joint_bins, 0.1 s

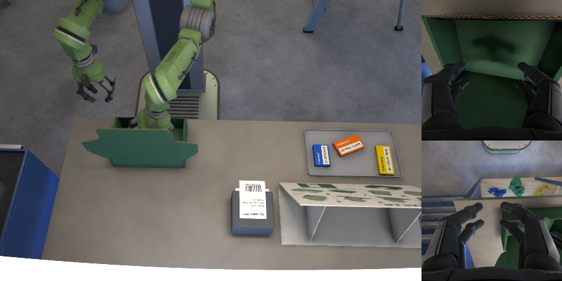R joints -4 -35 75 74 57 -141 -31, 432 -165 939, 7 4 -100, 0 100 4, 30, tips 18 -23 147, 18 24 147, -18 23 147, -18 -23 146. L joints -16 15 27 68 149 123 67, 574 4 903, 11 -24 -96, 0 97 -24, 93, tips 19 54 147, 18 -55 147, -18 -55 147, -18 56 147. Torso joints 758. Base. Camera 1077 210 1898, -45 -1 -89, -2 100 0

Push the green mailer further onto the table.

127 143 126 113 129 128 129 63 128 128 128 128 128 128 128 128 128 128 128 128 130 125 132 130 125 133 124 166 128 127 128 128 128 128 128 127 128 128 129 128 128 128 128 128
